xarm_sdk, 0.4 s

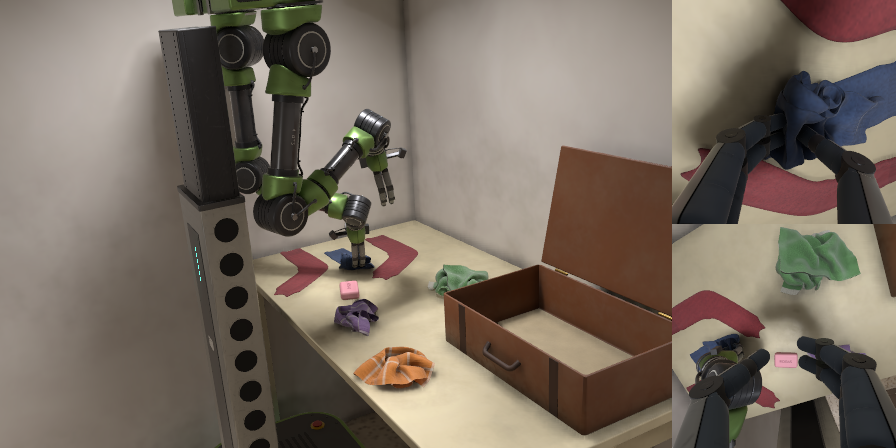R 347 -98 291, 17 1 -98, -30 -95 -6, 30, tips 0 -24 145, 12 23 146, -12 23 146. L 349 122 26, 7 18 -98, 33 93 19, 9, tips 0 21 145, 12 -5 147, -12 -5 147. Base. Camera -497 -1692 815, 38 87 -31, 90 -42 -9
right.set_servo_cartesian([347.1, -98.1, 291.1, -176.5, -9.5, -17.8])
right.set_gripper_position(203)
right.move_thumb(0.0, -24.3, 145.4)
right.move_index(11.5, 22.6, 146.4)
right.move_middle(-11.5, 23.0, 146.1)
left.set_servo_cartesian([348.6, 122.3, 25.6, 169.1, 0.2, 160.6])
left.set_gripper_position(62)
left.move_thumb(0.0, 21.3, 145.1)
left.move_index(11.5, -5.3, 147.1)
left.move_middle(-11.5, -4.7, 147.3)
base.move(0.0, 0.0, 0.0)

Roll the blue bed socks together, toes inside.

right.set_servo_cartesian([347.3, -97.8, 291.2, -176.6, -9.5, -17.8])
right.move_thumb(0.0, -24.7, 145.6)
right.move_middle(-11.5, 23.1, 146.1)
left.set_servo_cartesian([347.6, 124.6, 26.9, 173.0, 0.1, 161.1])
left.set_gripper_position(0)
left.move_thumb(0.0, 7.3, 140.1)
left.move_index(11.5, 5.7, 141.1)
left.move_middle(-11.5, 6.3, 141.3)
base.move(0.0, 0.1, 0.0)
